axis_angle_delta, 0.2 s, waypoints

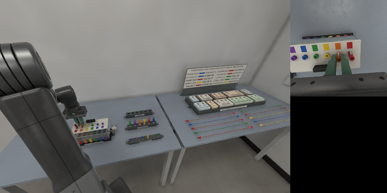R 517 -76 164, 0 0 -100, 49 87 0, 11. Base. Camera -103 -59 691, 62 -55 -56, -67 -74 0

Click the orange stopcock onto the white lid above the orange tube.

position: 0.0 0.0 0.2; rotation: -0.11 0.24 -0.97 0.6; gripper: 2.2
base: 0.0 -0.1 0.0
